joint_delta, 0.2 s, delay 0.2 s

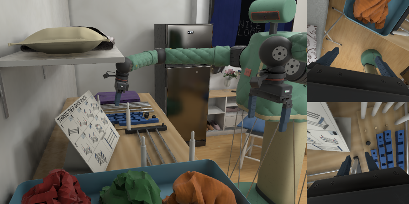R joints 88 38 -87 94 -103 84 -121, 891 -157 180, 24 -1 -97, -5 -100 0, 42. L joints 14 111 -12 123 109 -82 34, 530 563 305, 0 0 -100, 13 -99 0, 110. Torso joints 619. Base. Camera 1060 1151 590, -27 -92 -30, -96 28 -1

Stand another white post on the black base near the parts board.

R500551505465511484415500 L500498495501496504500500 T505
